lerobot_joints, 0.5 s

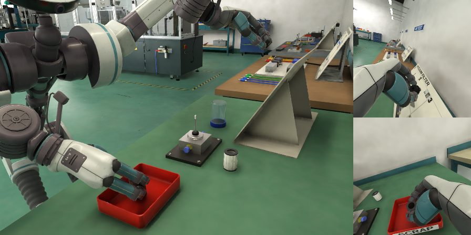R joints 136 64 -110 140 31 -40 127, 612 -51 55, 8 74 -67, 100 -10 1, 26, tips 22 34 153, 30 81 154, 6 81 154. L joints 20 125 29 132 65 -106 170, 635 456 300, 68 31 -67, 28 -95 -16, 15, tips 22 -39 153, 34 -76 155, 9 -73 154. Torso joints 277. Camera 1020 -345 393, -64 68 -37, 73 68 -2
{"right_j1.pos": 135.8, "right_j2.pos": 64.4, "right_j3.pos": -110.2, "right_j4.pos": 140.1, "right_j5.pos": 31.5, "right_j6.pos": -40.0, "right_j7.pos": 127.5, "right_grip.pos": 22, "right_thumb_x.pos": 21.7, "right_thumb_y.pos": 34.0, "right_thumb_z.pos": 152.8, "right_index_x.pos": 29.9, "right_index_y.pos": 80.6, "right_index_z.pos": 154.3, "right_middle_x.pos": 5.6, "right_middle_y.pos": 80.6, "right_middle_z.pos": 154.4, "left_j1.pos": 20.1, "left_j2.pos": 124.9, "left_j3.pos": 29.2, "left_j4.pos": 131.8, "left_j5.pos": 64.8, "left_j6.pos": -106.2, "left_j7.pos": 170.3, "left_grip.pos": 13, "left_thumb_x.pos": 21.7, "left_thumb_y.pos": -38.7, "left_thumb_z.pos": 152.6, "left_index_x.pos": 33.9, "left_index_y.pos": -76.1, "left_index_z.pos": 155.0, "left_middle_x.pos": 9.3, "left_middle_y.pos": -72.7, "left_middle_z.pos": 153.9, "t1.pos": 277.4}

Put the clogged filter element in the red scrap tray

{"right_j1.pos": 134.7, "right_j2.pos": 64.4, "right_j3.pos": -110.1, "right_j4.pos": 139.9, "right_j5.pos": 30.3, "right_j6.pos": -39.9, "right_j7.pos": 127.8, "right_grip.pos": 24, "right_thumb_x.pos": 21.8, "right_thumb_y.pos": 32.9, "right_thumb_z.pos": 152.8, "right_index_x.pos": 30.0, "right_index_y.pos": 81.7, "right_index_z.pos": 154.5, "right_middle_x.pos": 5.6, "right_middle_y.pos": 81.7, "right_middle_z.pos": 154.5, "left_j1.pos": 20.0, "left_j2.pos": 125.0, "left_j3.pos": 29.2, "left_j4.pos": 131.8, "left_j5.pos": 64.9, "left_j6.pos": -106.2, "left_j7.pos": 170.3, "left_grip.pos": 0, "left_thumb_x.pos": 23.5, "left_thumb_y.pos": -49.6, "left_thumb_z.pos": 149.6, "left_index_x.pos": 32.1, "left_index_y.pos": -66.1, "left_index_z.pos": 152.0, "left_middle_x.pos": 9.3, "left_middle_y.pos": -71.9, "left_middle_z.pos": 153.6, "t1.pos": 277.4}
